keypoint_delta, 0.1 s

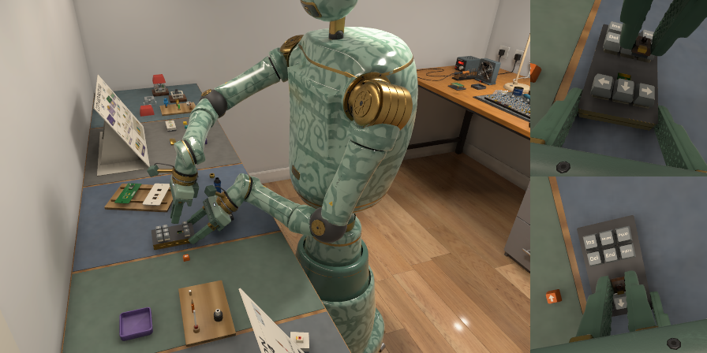R -260 691 955, -28 96 -9, -31 -1 95, 15. L -219 749 963, -78 57 -25, -30 0 95, 72. Base. Camera 1567, 0 50 86, 100 0 0

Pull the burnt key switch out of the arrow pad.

R477486524470488503478488475 L499500501494501517508501479
